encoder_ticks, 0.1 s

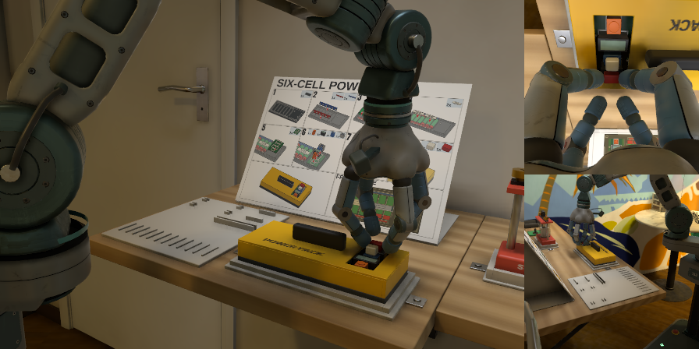R joints 71 -14 24 94 -8 57 -78, 375 -505 866, 12 -4 -99, 88 46 9, 29, tips 0 -26 157, 25 0 157, 0 23 156, -22 0 155. Torso joints 490. Base. Camera -248 -485 1095, 94 23 -24, 24 -97 2
2861,1885,2323,3112,1954,2692,1166,29,0,-26,157,25,0,157,0,23,156,-22,0,155,490,0,0,2048

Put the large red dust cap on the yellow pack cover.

2860,1885,2325,3109,1954,2693,1167,34,0,-29,157,29,0,157,0,26,156,-26,0,155,490,0,0,2048
